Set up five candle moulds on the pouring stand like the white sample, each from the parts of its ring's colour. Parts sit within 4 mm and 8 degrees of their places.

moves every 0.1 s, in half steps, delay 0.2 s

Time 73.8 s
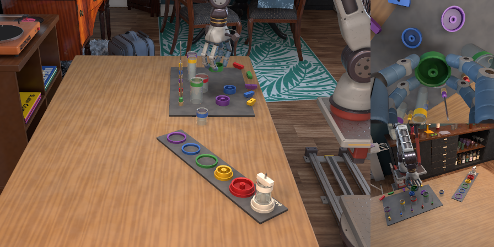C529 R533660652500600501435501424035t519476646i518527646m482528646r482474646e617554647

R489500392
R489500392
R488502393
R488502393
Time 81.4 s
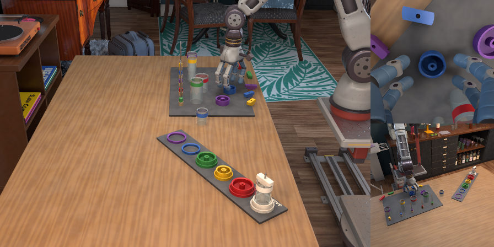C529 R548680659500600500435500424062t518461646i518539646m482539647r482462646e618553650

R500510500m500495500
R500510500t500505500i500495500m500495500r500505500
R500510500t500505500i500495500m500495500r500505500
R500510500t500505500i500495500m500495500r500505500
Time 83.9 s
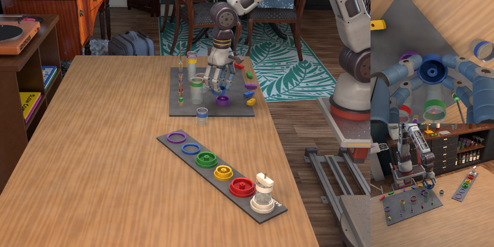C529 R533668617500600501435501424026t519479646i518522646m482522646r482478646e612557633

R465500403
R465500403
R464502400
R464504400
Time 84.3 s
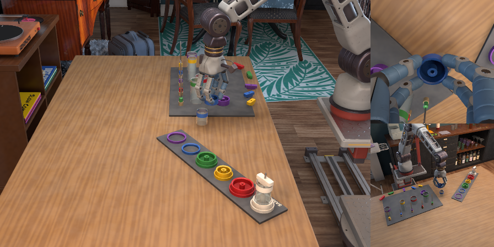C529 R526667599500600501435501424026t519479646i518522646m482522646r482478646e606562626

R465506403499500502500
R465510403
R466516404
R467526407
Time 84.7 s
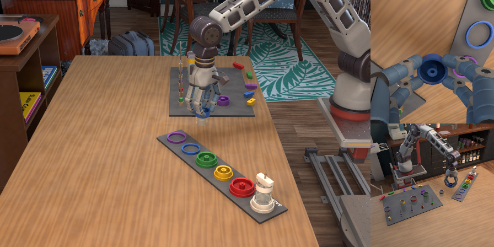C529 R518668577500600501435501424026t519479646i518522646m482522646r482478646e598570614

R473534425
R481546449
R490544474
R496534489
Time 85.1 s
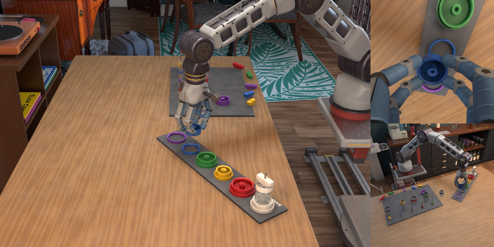C529 R511673558500600501435501424026t519479646i518522646m482522646r482478646e590583603

R500518497
hold
hold
hold
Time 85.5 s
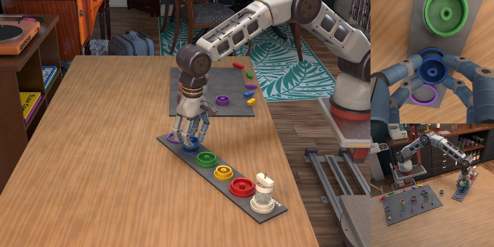C529 R510681554500600500435500424026t519479646i518522646m482522646r482478646e587588600

R500502500
R500506500
R500510500
R500510500
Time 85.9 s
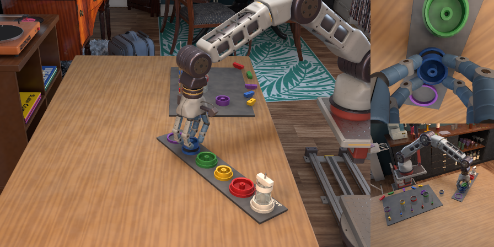C529 R510681554500600500435500424026t519479646i518522646m482522646r482478646e587588600

R502510501
R502510501
R500508500
R498510499
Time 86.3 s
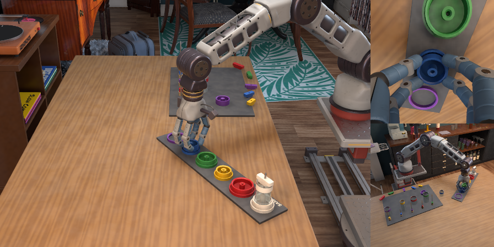C529 R510683554500600500435500424026t519479646i518522646m482522646r482478646e587589600

R500508500
hold
hold
R500502500t500508497i500489496m500488496r500512496
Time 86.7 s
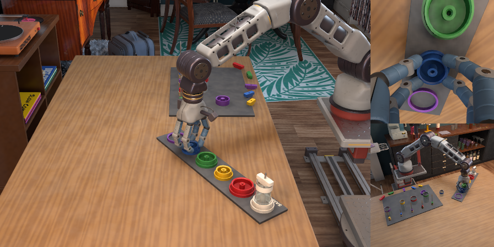C529 R510685554500600500435500424027t519479646i518522646m482522646r482478646e587589600

R500500500t500503499i500496499m500496499r500504499
Rt500499500i500501500m500501500r500499500
R500498500
Rt500499500r500499500
R500494500t500499500i500501500m500501500
R500480500t500497500i500503500m500503500r500497500
R502464504t500492500i500507500m500507500r500493500
R510450529t500489500i500511500m500510500r500489500
R521444557t500489500i500512500m500511500r500488500
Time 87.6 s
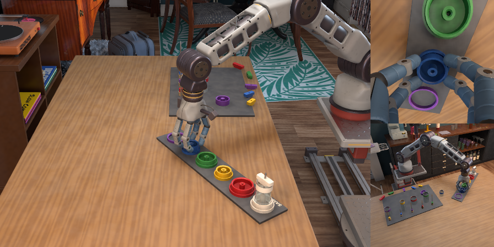C529 R510683554500600500435500424032t519476646i518525646m482525646r482476646e587588600

R531454583t500489500i500512500m500511500r500489500
R535472597i500507500r500492500
R536482603
R538488604
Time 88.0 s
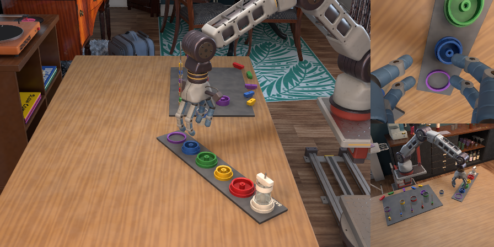C529 R515672568499600500435500424061t519461646i518539646m482538647r482462647e596574611

R538494604
R538496604501500498500
R538500604
R538502604
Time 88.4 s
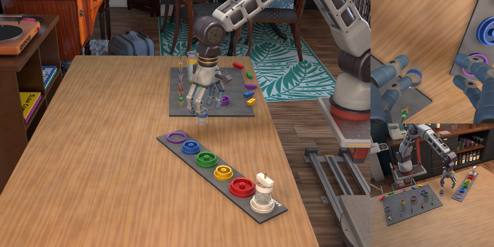C529 R522669588499600500435499424065t519459646i518540646m482541646r482459646e602565620

R538506604
R538508604
R536512603
R534518599
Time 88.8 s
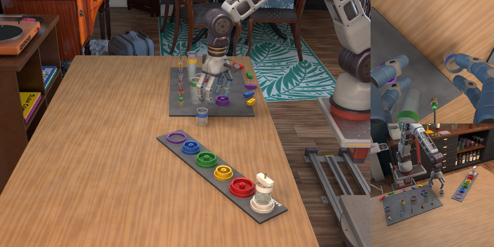C529 R531670610500600500435500424065t519459646i518540646m482541646r482459646e610558631

R528528581
R521536560
R511534532
R505526509
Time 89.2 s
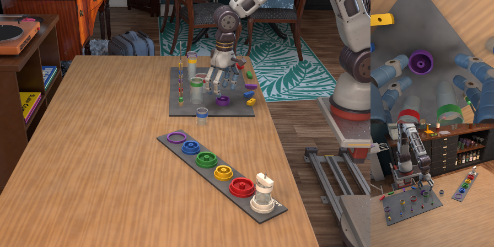C529 R538675632500600500435499424065t519459646i518540646m482541646r482459646e614555640

R500514500
hold
hold
hold
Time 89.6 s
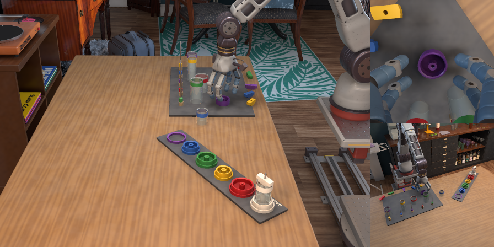C529 R539679635500600500435500424065t519459646i518540646m482541646r482459646e613556641

R500502500t500504500i500496500m500496500r500504500
R500506500t500505500i500495500m500495500r500505500
R500510500t500505500m500495500r500505500
R500512500t500505500i500495500m500495500r500505500
R500512500t500505500i500495500m500495500r500505500
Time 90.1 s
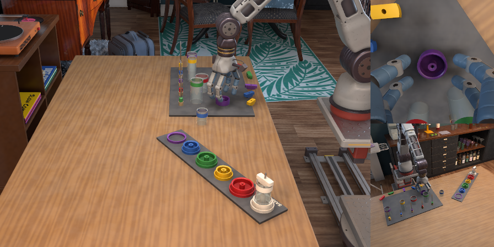C529 R539680635500600500435500424058t519463646i518537646m482537647r482462646e612556641

R500510500t500505500m500495500r500505500
R500510500t500505500i500495500m500495500r500505500
R500510500t500505500i500496500m500495500r500505500
R500508500t500505500i500495500m500495500r500505500
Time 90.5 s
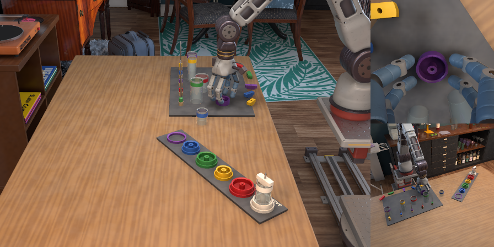C529 R539683635500600500435500424047t519469646i518532646m482532647r482468647e611557641

R500504500t500505500i500496500m500495500r500505500
Rt500505500i500496500m500495500r500505500
Rt500502500i500496500m500499500r500505500
Rt500499500i500496500r500501500
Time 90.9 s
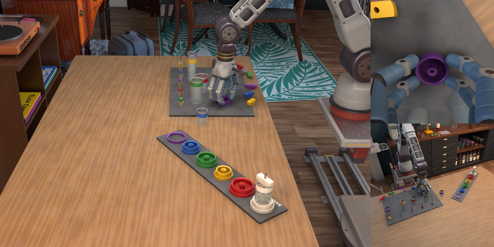C529 R539684635500600500435500424036t519475647i518527646m482527647r482474647e610558640

R500492500t500503499m500495499r500504499
R500478500t500508498i500491498m500488497r500510497
R492460488t500513496i500485495m500482494r500517494
R479444468i500484494m500482494r500517494
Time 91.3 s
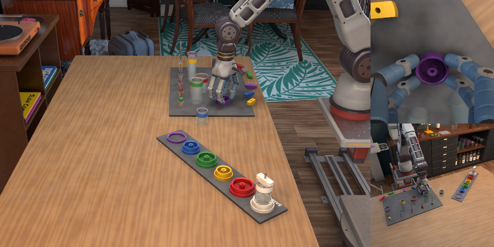C529 R539682635500600500435500424033t519476646i518525647m482526647r482475647e611557641

R465444444i500485495m500483495r500516495
R456456427
R449470416
R446478414
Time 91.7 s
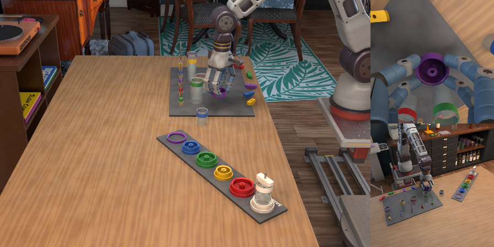C529 R534672626500600500435500424031t519477646i518524646m482525646r482476646e613556638

R444486412
R443490411
R444494410
R446498411
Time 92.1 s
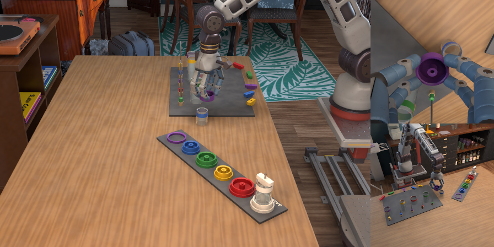C529 R522668608500600501435501424031t519477646i518524646m482525646r482476646e605561630

R444502412
R444506412
R446516414499500502500
R448526415
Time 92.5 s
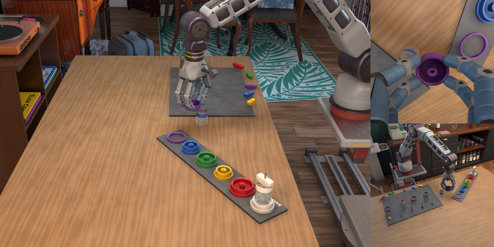C529 R510667588500600501435501424031t519477646i518524646m482525646r482476646e595571620

R457538432
R472548458
R486546479
R495536491
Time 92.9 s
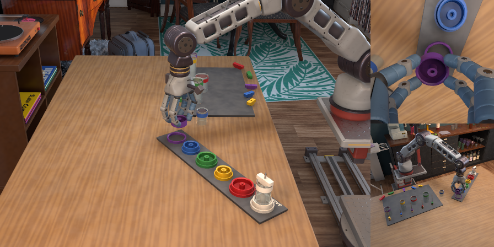C529 R500674572500600501435500424031t519477646i518524646m482525646r482476646e584586610

R500520500499500502500
R502508501
hold
hold
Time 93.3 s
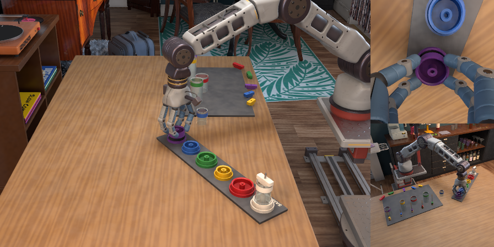C529 R499681570499600500435500424031t519477646i518524646m482525646r482476646e582590608

hold
R499502502
R499506502
R499508502498500499500
R500508500
R500510500
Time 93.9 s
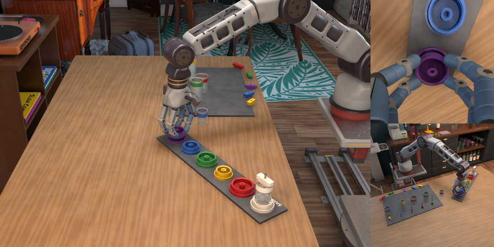C529 R499681570499600500435499424031t519477646i518524646m482525646r482476646e582590608

R500510500
R500510500
R500510500
R500508500
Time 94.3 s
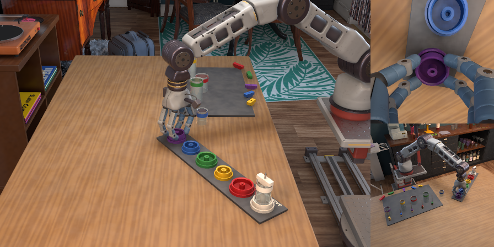C529 R499683571500600499435499424031t519477646i518524646m482525646r482476646e581591608

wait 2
Rt500506499i500492498m500492498r500508498
R500500500t500499500i500499500m500499500r500501500
Ri500501500m500501500r500499500
R500498500
Rt500499500i500501500m500501500r500499500
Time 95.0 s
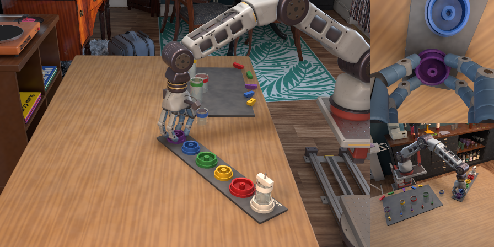C529 R499685571500600499435499424034t519475646i518525646m482526646r482474646e581591608

R500494500
R502482501t500495500i500505500m500505500r500495500
R501468508t499493500i500507500m500506500r500493500
R501454537i500505500r500494500
R503446567500502500500m500502500r500498500
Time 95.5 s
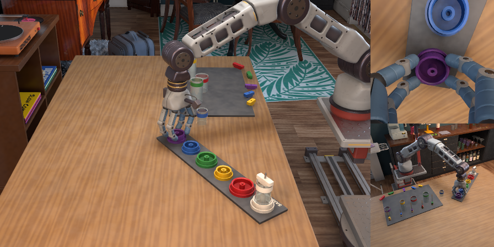C529 R499683571500600499435499424038t519473646i518527646m482528647r482473646e581591608

R507444582500504500500t500499500
R507446587500504500500t500501500
R506446592500504500500t500501500
R505446593501504498500
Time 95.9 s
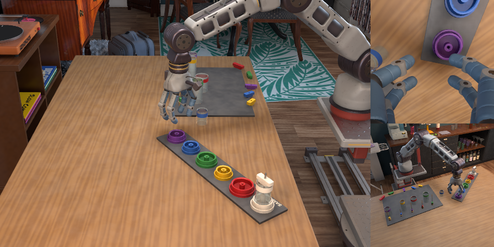C529 R499672583499600499434499425048t518468646i518532646m482532647r482468646e585582616

R507450595501504498500
R508454593501504498500
R507456595503506500500
R507460597503506500500
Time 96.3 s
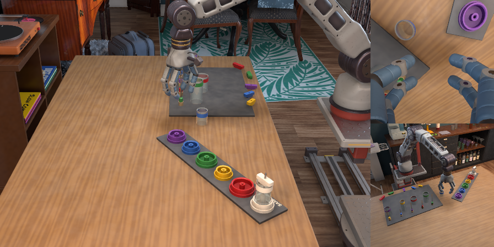C529 R501659606500600499431499427048t518468646i518532646m482532647r482468646e591572629

R507466600500504500500
R506476602500504500500
R506496602501504498500
R505518596501504498500
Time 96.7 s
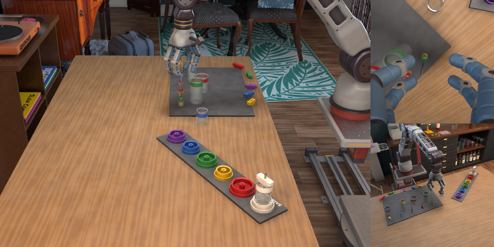C529 R502652624500600499429499430048t518468646i518532646m482532647r482468646e595568636

R505552578500504500500
R503574554502504501500
R502580530
R500568513501502498500
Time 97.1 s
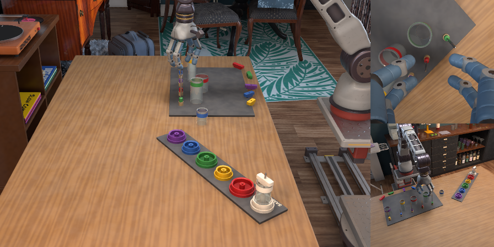C529 R504656644500600499427499432048t518468646i518532646m482532647r482468646e595567645

R500548503
R500530500
R500512500
hold
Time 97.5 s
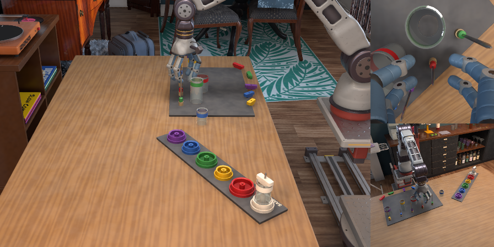C529 R504670649501600500426500433048t518468646i518532646m482532647r482468646e591571646

hold
hold
R500502497t500503500i500497500m500497500r500503500
R500506497t500505500i500495500m500495500r500505500
R500510497m500495500
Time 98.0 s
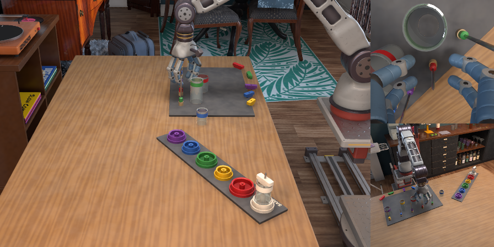C529 R504672648500600500426500433047t518469646i518532646m482532647r482468646e591571646

R500512500t500505500i500495500m500495500r500505500
R500512500t500504500i500495500m500495500r500504500
R500512500t500504500m500495500r500504500
R500508500t500504500i500496500m500495500r500504500
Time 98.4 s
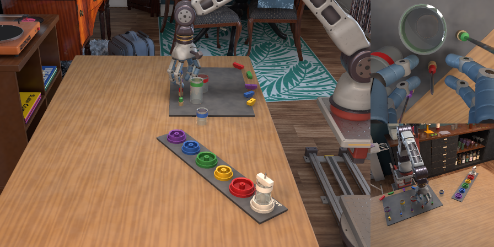C529 R504674648500600500426500433034t518475646i518526646m482526647r482474646e590572646

R500504500t500504500i500496500m500495500r500504500
Rt500504500i500496500m500495500r500504500
Rt500504500i500496500m500495500r500504500
Rt500504500i500496500m500495500r500504500
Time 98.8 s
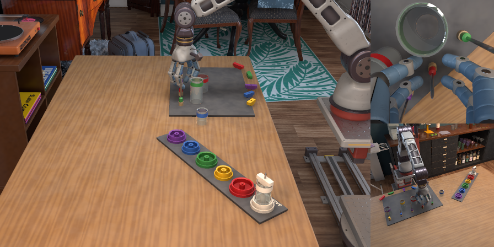C529 R504676648500600500426500433025t518480646i518521646m482520647r482479646e590572646

Rt500504500i500496500m500495500r500504500
Rt500504500i500496500m500495500r500504500
Rt500504500i500496500m500495500r500504500
Rt500504500i500496500m500495500r500504500
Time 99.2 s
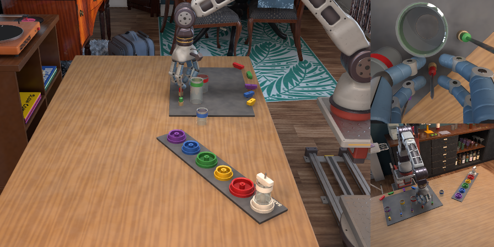C529 R504676648500600500426500433016t518485646i518517646m482515647r482483646e590572646

Rt500504500i500496500m500495500r500504500
Rt500504500i500496500m500495500r500504500
Rt500504500i500496500m500495500r500504500
Rt500504500i500495500m500495500r500504500
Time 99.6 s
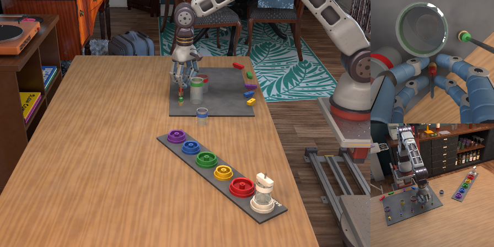C529 R504676648500600500426500433006t518490646i518512646m482509647r482488646e590572646

Rt500504500i500495500m500499500r500499500
Rt500503500i500495500m500500499r500499500
R500494500t500501500i500498499m500496498r500503499
R500484500t500505497i500491496m500488495r500512496
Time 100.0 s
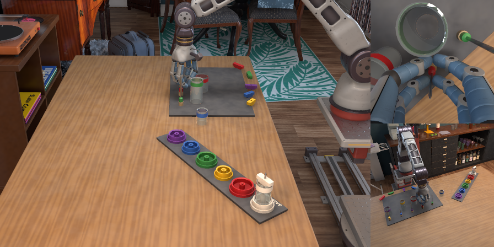C529 R504675648500600500426500433000t518494647i518508647m482507647r482488647e590572646

R501464498t500503498i500496497m500493497r500507497
R500440497m500494498r500506498
R504418488t500502499m500494498r500506498
R508406473
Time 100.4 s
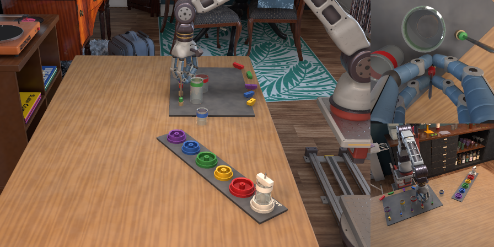C529 R504668648500600500426500433000t518494646i518507646m482506647r482489647e592570646

R516410451i500496499
R520424429
R526440413499500502500
R529460403
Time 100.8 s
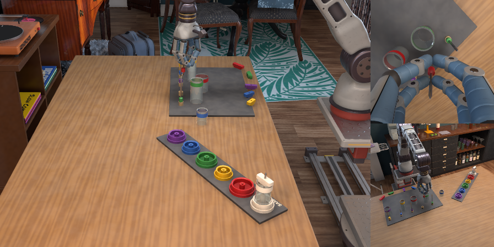C529 R506651640500600500426500433000t518494646i518507646m482506647r482489647e597565644

R531474397
R531488394
R533494394
R532502392
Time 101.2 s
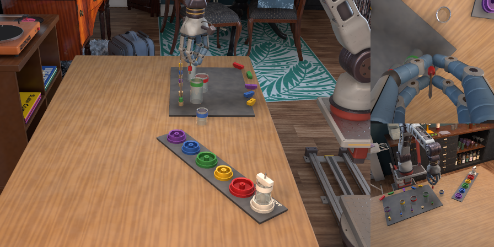C529 R512643619499600500426499433000t518494646i518507646m482506647r482489647e604561636

R531504394
R531508394
R531510394
R531514394
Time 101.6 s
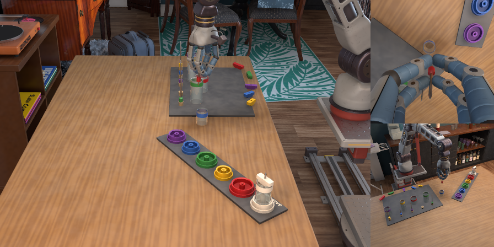C529 R520643593500600500426500433000t518494646i518507646m482506647r482489647e608561625

R531518394
R531520394
R531520394
R531522397
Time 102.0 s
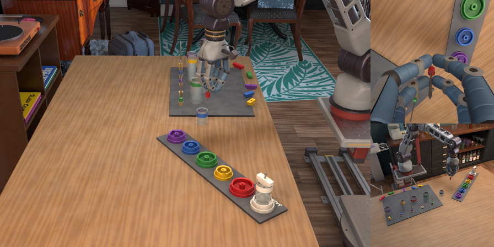C529 R526646572500600500426500433000t518494646i518507646m482506647r482489647e608562617

R531524397
R529524396
R531524394
R531526397499500502500
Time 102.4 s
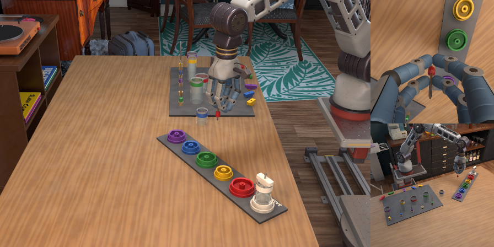C529 R533651549500600500426500433000t518494646i518507646m482506647r482489647e608567606

R531528397
R531528397
R531530397
R530530398
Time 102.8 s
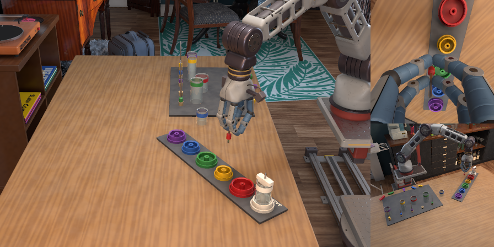C529 R540657527499600500426500433000t518494646i518507646m482506647r482489647e607575593

R527532409
R521532425
R514530450
R506528477
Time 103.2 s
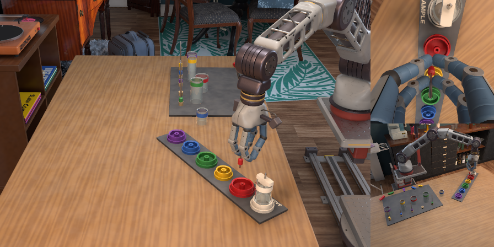C529 R546665504499600501426500433000t518494646i518507646m482506647r482489647e606589577

R501518496
R499510502t500502499
hold
hold
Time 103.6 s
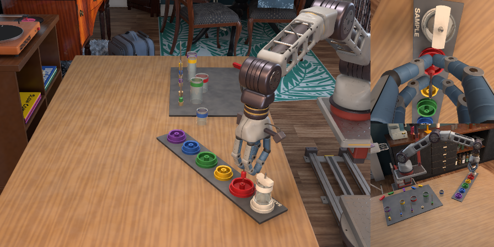C529 R547669501499600500426499433000t518494646i518507646m482506647r482489647e606592575

hold
R500502500
R498506499500500497500
R497508498
R497510498501500498500
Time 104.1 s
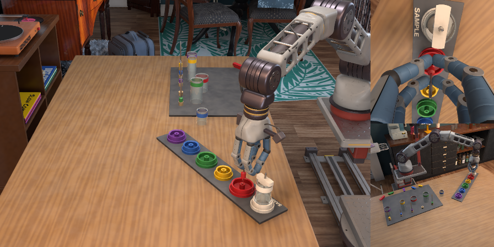C529 R547669501499600500426499433000t518494646i518507646m482506647r482489647e606592575

R500508497
R498510499
R500508500
R500510500
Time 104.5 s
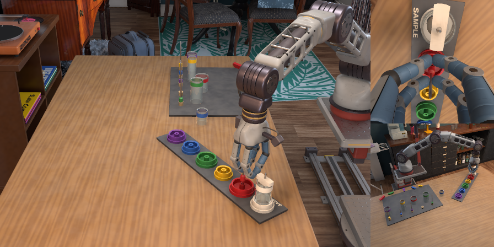C529 R546671501500600500426501433000t518494646i518507646m482506647r482489647e605594574

R500510500
R500510500
R500506500
hold
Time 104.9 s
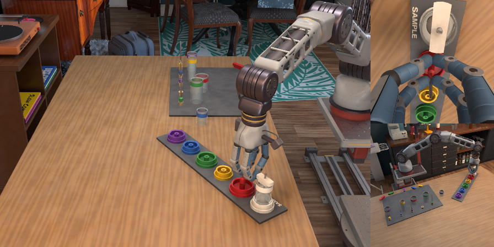C529 R546674501500600501426501433000t518494646i518507646m482506647r482489647e605595574

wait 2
Rt500501499i500498499m500496498r500505498
R500498500t500494500i500505500m500504499r500499499
R500496500t500487501i500512501m500512500r500492500
Rt500486501i500514501m500515500r500490500
